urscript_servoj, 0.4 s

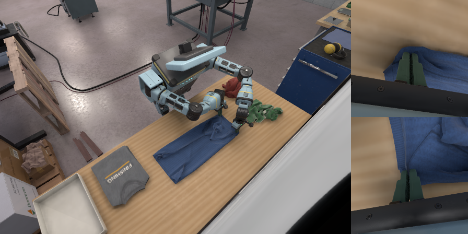R joints 106 -16 -103 85 -114 82 -75, 382 164 18, 26 0 -97, 1 -100 0, 4. L joints 113 26 -106 82 85 -69 59, 576 143 18, 9 0 -100, 1 -100 0, 3. Torso joints 414. Base. Camera 881 -675 1207, -48 36 -80, 63 78 -3
servoj([1.8441, -0.2723, -1.8063, 1.4920, -1.9878, 1.4393, -1.3061]) # right
rq_move(247) # right
servoj([1.9642, 0.4503, -1.8537, 1.4324, 1.4761, -1.2108, 1.0239]) # left
rq_move(248) # left
set_torso([0.414])
set_base([0.000, 0.000, 0.0000])

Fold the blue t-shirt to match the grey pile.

servoj([1.8444, -0.2692, -1.8025, 1.4918, -1.9806, 1.4424, -1.3038]) # right
rq_move(255) # right
servoj([1.9632, 0.4434, -1.8511, 1.4214, 1.4848, -1.2232, 1.0163]) # left
rq_move(245) # left
set_base([0.000, 0.000, 0.0001])
